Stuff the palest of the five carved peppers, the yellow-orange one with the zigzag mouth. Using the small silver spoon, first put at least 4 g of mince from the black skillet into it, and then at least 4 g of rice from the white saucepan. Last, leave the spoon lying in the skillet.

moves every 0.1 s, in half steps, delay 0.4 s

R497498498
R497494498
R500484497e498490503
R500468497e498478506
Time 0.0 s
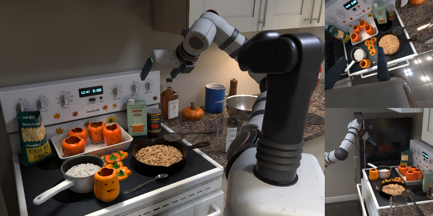C521 R506563475466567566591505541096e579561440

R497456498e499460502
R497446498e502444491
R498448496e502448494
R498456496e499462502
R497462498e498468506
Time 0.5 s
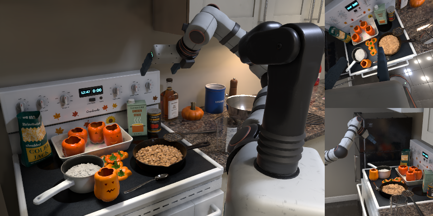C521 R506558475466567566591505541096e580557440

R497460498e498464503
R497458498e499462502
R498458496e499462502
R498462496e498468506
R497466498e497476510
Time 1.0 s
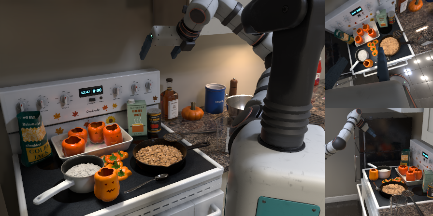C521 R506545475466567566591505541096e580543438

R498474499e492488517
R498488499e495500514
hold
hold
hold
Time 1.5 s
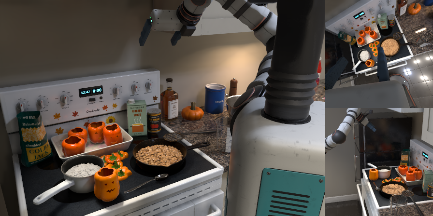C521 R506535475466567566591505541096e580533439

hold
R488502493498498503460
R474510491494496505460
R455522486486494509460
R439534481478492513460
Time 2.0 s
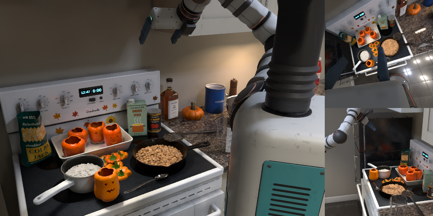C521 R506534475466567566591505541096e579532440

R420546473468492519474
R409554464459494524500
R406556462452498527500
R409556461447502527500
R417552465445508526500
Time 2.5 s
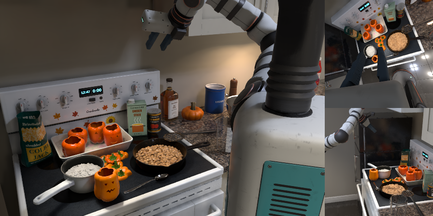C521 R495541472457572554588519544029e577532441

R424548471445514526500
R431546478445520526500
R438542486446524525500
R444540495448526523500
R449540504449530521500
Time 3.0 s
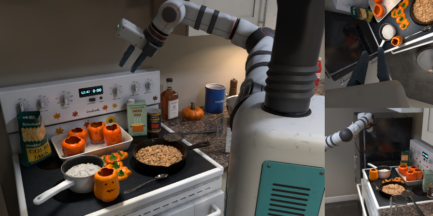C521 R471556463440578520580556522028e568532445

R456542515451534518500
R463542522452536517500
R470542530455538516500
R476542535459540514500
R485538536467536510500
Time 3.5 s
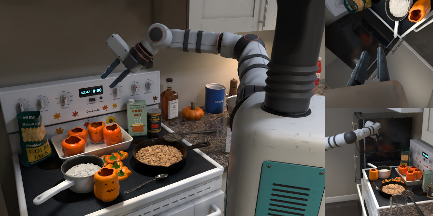C521 R456568462427569500566570471028e561537448

R491532531474528508500
R496522522484520505500
R498514513490514503500
R499506504
R501500498500502500500
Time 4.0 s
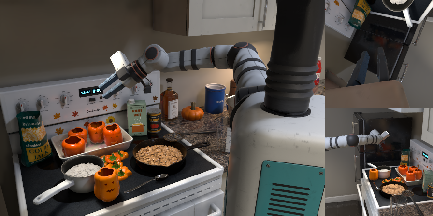C521 R449580471420560502540556428028e557543450

hold
hold
hold
hold
R501498496
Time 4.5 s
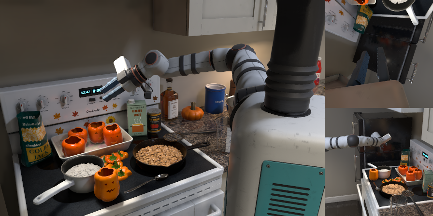C521 R449583474419558505533552421028e556544451

R500498493
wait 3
R500498497499500502500
R496496495497500508500
R492494491494502518500
R487488490488504529500
R484484491484508538500
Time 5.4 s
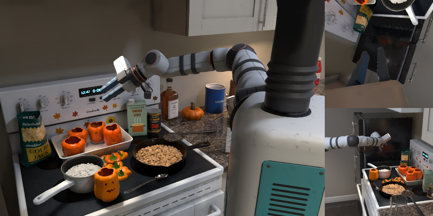C521 R449583474419558505533552421028e556544451

R486486499479516544500
R492490507476524545500
R499502514473530540500
R504518515470534533500
R507536510468534523500e505606466
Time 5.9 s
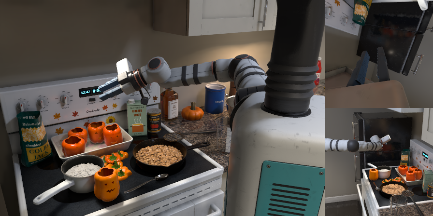C521 R446580472409541503519550416028e560554452

R507550500465530513500
R506564489466524502500
R502558481471516498500
R500548477478510496500
R500532480485506496500
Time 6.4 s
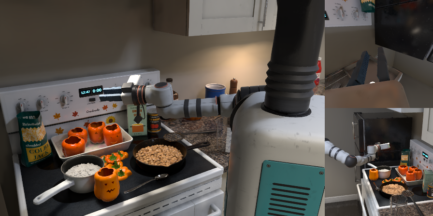C521 R446583477404512524480526406028e563581447

R500516487492502497500
hold
hold
R500498497500500500500
hold
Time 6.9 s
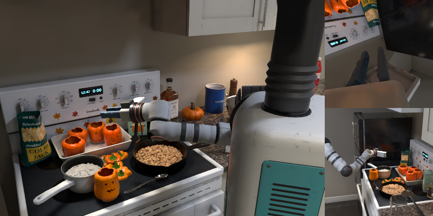C521 R446598472408519534466503406028e561599437

R500498497501500498500
R501498498504504495500
R503498500506508489500
R504500501510510483500
R507506500512512474500
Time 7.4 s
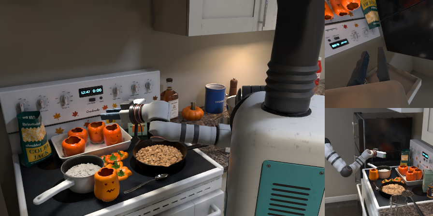C521 R446598472408521534466502406028e561600436

R513514500512512464500
R517520498513508457500
R522530497512504451500
R528538496509502449500
R528542496505498446500
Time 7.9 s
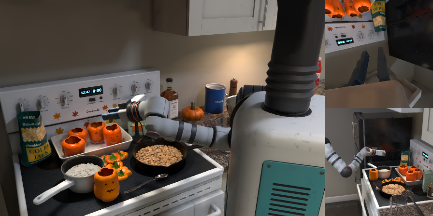C521 R448599473416533544459516410028e557602435

R531548496503494447500
R531554496500492447500
R534558495495492446500
R534560495493490447500
R535564494489490449500
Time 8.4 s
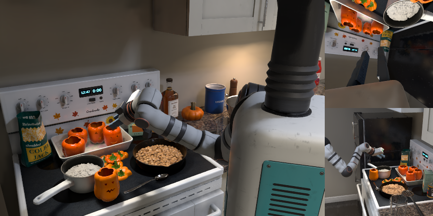C521 R455609472439563548472540413028e546607430

R536568492486490449500
R540570490484488448500
R544574488481488448500
R547576488480490450500
R552576484479492452500
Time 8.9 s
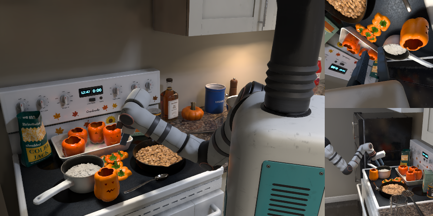C521 R464626471473589538502540408028e534609424

R550570483481494456500
R548560483486494462500
R541544486490494470500
R531528489493496480500
R519516492496498489500
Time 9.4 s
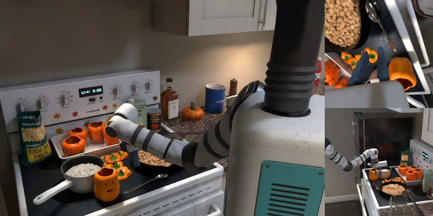C521 R477647468516597518525514404028e523607420

hold
hold
hold
hold
hold
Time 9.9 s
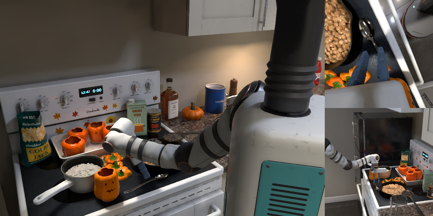C521 R485657466536593511531500405028e518606417

hold
R500500500
hold
R501498498
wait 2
R500502497501494498500
R498506496501486498500
R496510492501478498500
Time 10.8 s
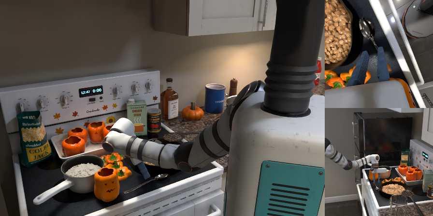C521 R485657466535593512530500405028e518606418

R494514491501472496500
R495518494501476496500
R495522496501486498500
R495524496
R497524498502498501500
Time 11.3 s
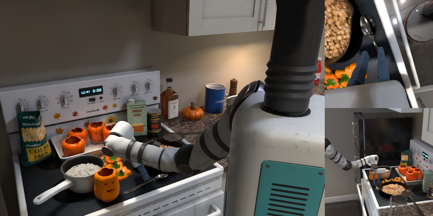C521 R484659466535592516542500409028e518607416

R497520500
R498514499
hold
hold
R500500497500500500472
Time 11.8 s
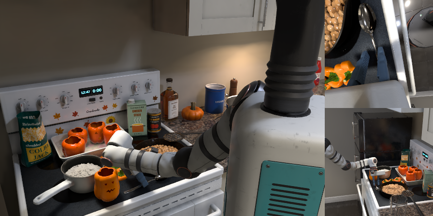C521 R483665465535591521551500414028e517608413

hold
hold
hold
hold
hold
hold
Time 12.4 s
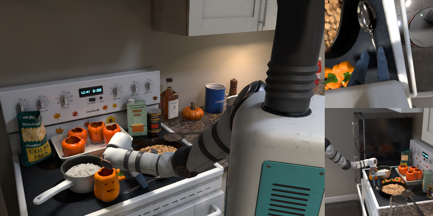C521 R483666465535591521551500414025e516607413

hold
R500492497500504500500
R498482496502510501500
R497464498502518501500
R497450498502524501500
R495442504501520508500
R494442508500512513500
R492446514497502520500
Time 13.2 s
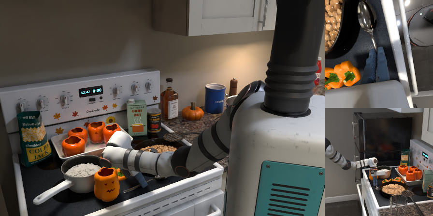C521 R482665465535591520548501412007e516607413

R488450519495492526500
R489452524494486531500
R491454526493482532500
R494458525491482531500
R496464525490482530500
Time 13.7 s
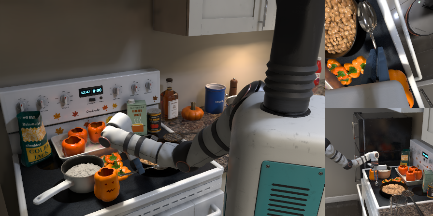C521 R480651467528595515535505406007e518606418

R499476524488480529500
R503486522487480528500
R503490522484480528500
R505492524482480527500
R506496525484482525500
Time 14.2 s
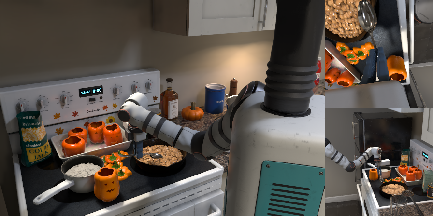C521 R477639475497599510547510413007e532603431

R508496526486484522500
R506496522490488517500
R504498515492492511500
R502500507
hold
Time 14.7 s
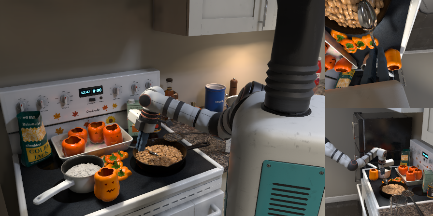C521 R478637481473596492561511422007e545593442

R502498497502500501500
hold
R502498497
R501500498
R503506500498500503500
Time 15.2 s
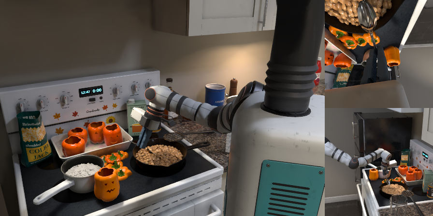C521 R479637485465592483566511425007e545590444

R508514503496500505500
R517522510495500504500
R524526515495500504500
R527524518
R527518518
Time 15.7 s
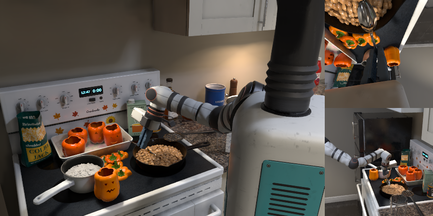C521 R479638486464592483566512425007e546589444

R527516518502498497500
R527516518505498494500
R524518515506498489500
R522520514508496486500
R520522510510496483500
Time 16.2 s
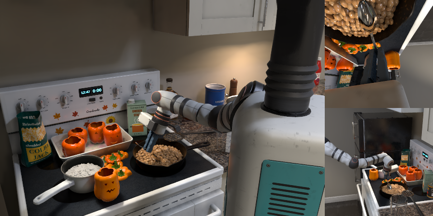C521 R485644491462590480565511425007e545589444

R521522508512496481500
R521520508513494482500
R523518510512494484500
R524518511511494486500
R524516511511494486500
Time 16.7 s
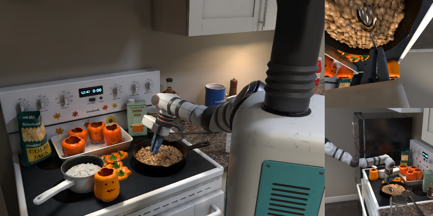C521 R491649495472595484568508428007e538589443

R520514507512494484500
R518508503513494482500
R514502498516492482500
R509496492519490482500
R506488489520490480500
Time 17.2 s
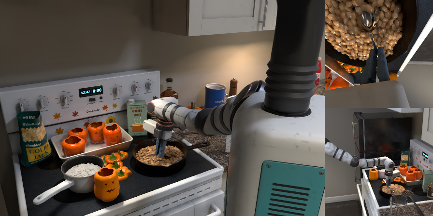C521 R497655499487599493574505432007e533590441

R504482488522492481500
R501480488520492483500
R500478490520492483500
R500480493515494486500
R502486494509496492500
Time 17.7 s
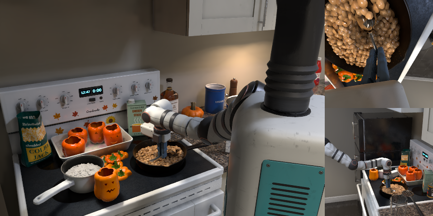C521 R500655499505599509579502439007e536596438

R501494496505498496500
hold
hold
hold
hold
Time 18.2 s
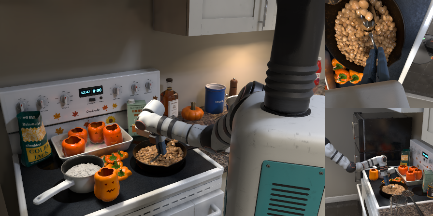C521 R500650498517595525583500444007e538601435

R496494489500498500500
R487492480500496500500
R473488467500494500500
R461484455500494500500
R455480446500494500500
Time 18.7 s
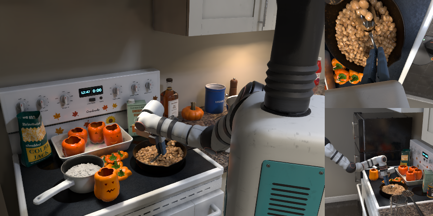C521 R500650498517595526583501444007e538601435

R451478443498492499500
R449480441498490499500
R449480441500490500500
R451480443500492500500
R452480441500492500500
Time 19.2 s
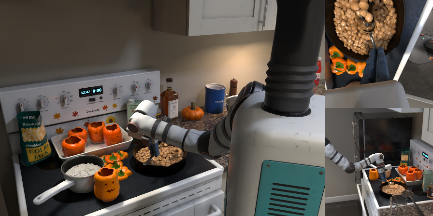C521 R491647488515595527586501449007e535604430

R450480440499492502500
R447482440
R447488437497500500500
R444492435497502500500
R441494433497506500500
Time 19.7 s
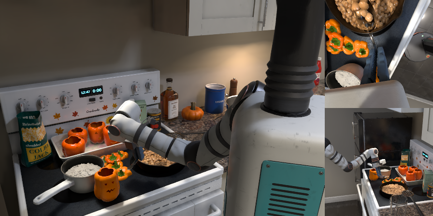C521 R477642472513595528590500457007e524608420

R440494430496508502500
R442494431498508503500
R442496431498508503500
R442496431498508503500
R442494434496508502500
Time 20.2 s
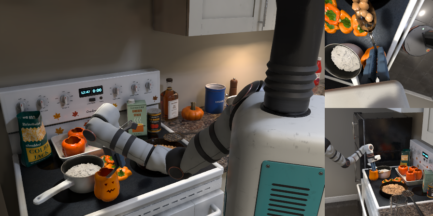C521 R462639455513596526590500456007e509605407

R449492441492508507500
R459490451489506512500
R473484470482504514500
R486478485477504518500
R495476496472506521500
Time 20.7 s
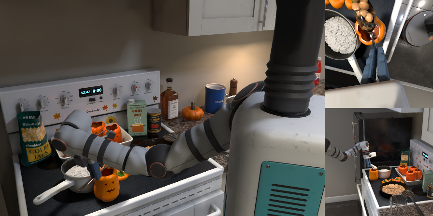C521 R445638437514597522586499449007e497596397

R502478501470504523500
R502476504470504523500
R504476505470504523500
R505478506470504523500
R507478510470504523500
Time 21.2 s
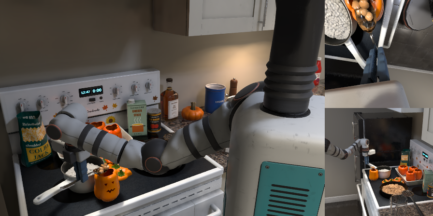C521 R438634430500600503583502445007e497594399

R509478512472504524500
R510478513472504524500
R512478514471504526500
R514480515471504526500
R515480516474504525500
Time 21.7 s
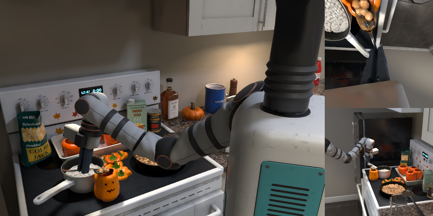C521 R438628432478595476580504441007e505598411

R517480518474504525500
R518484519471504526500
R520484520471504526500
R522484521472504527500
R523484522472504527500
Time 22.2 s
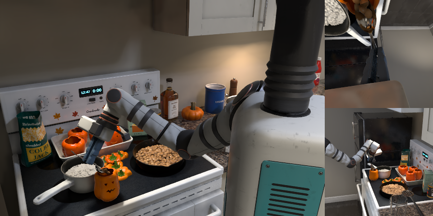C521 R441623437457578455577506436007e521600427

R522484524474504525500
R523484522474504525500
R523486520475504524500
R521486518478504523500
R516490512484502518500
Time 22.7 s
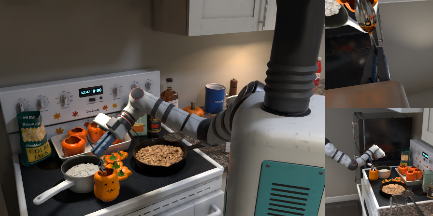C521 R446619442439550439573506432007e537596438

R511494506489502512500
R504496501
hold
hold
hold
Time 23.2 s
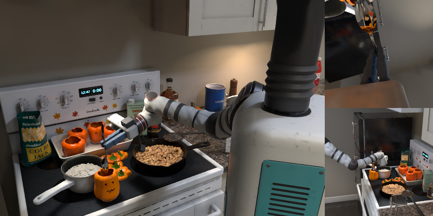C521 R451615449429523433569507428007e543593442

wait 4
R502500494
hold
R502498497
hold
R500494497503500500500
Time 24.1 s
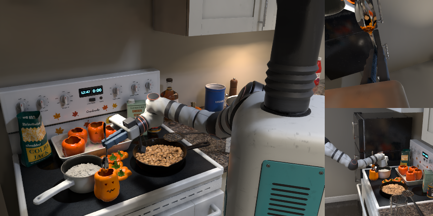C521 R452615449428519433569507428007e543593442

R498488493507500498500
R488482489513500492500
R476476485522500487500
R461476485528502486500
R446482492531504486500
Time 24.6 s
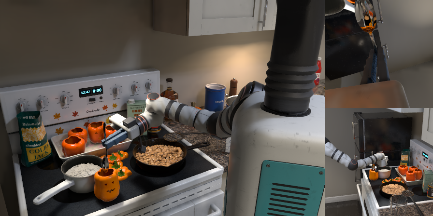C521 R452614449428521434569507428007e544593442

R436488495534506485500
R432494497534508485500
R436504499532506487500
R440516500534504488500
R446530499536502489500
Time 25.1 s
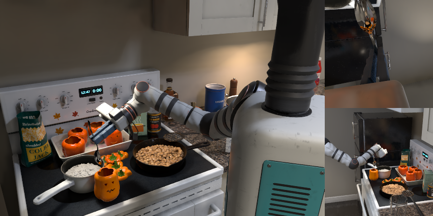C521 R442609447432544442570515430007e538593441

R449546501536500489500
R452556504536498492500
R455560503538498493500
R464564505531498496500
R477564508523496500500
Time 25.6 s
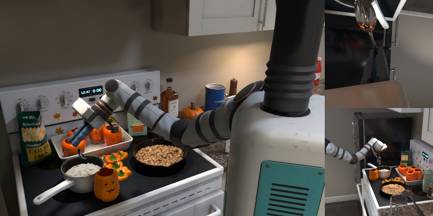C521 R425614447436567462570529434007e515594429

R493562510
R506558512503498502500
R515548514
R518538513
R518530513504500498500
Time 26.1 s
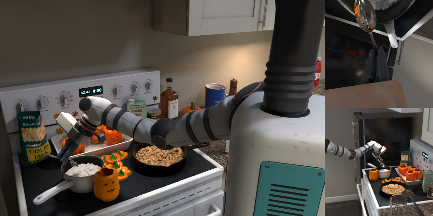C521 R415631450440577479573542446007e502589419

R520526513509498494500
R524522511516496492500
R526520509521492488500
R525516506522488484500
R525512504520484480500
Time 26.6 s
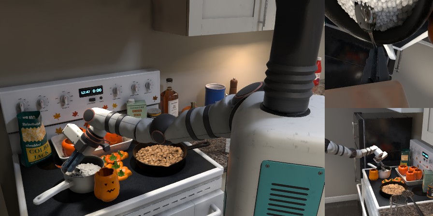C521 R418642454441578480574543448007e501586420

R522506501518484479500
R515496496518484479500
R513486492520486477500
R513480490521486476500
R511478488521486476500
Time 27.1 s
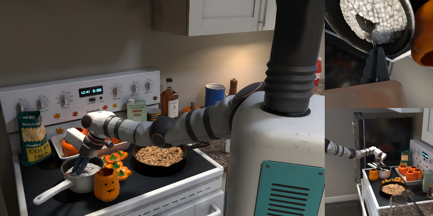C521 R424647457454588490584540464007e501587418

R512480487521488478500
R514480488523488480500
R517482490523488480500
R517482490523488480500
R517486490523490480500
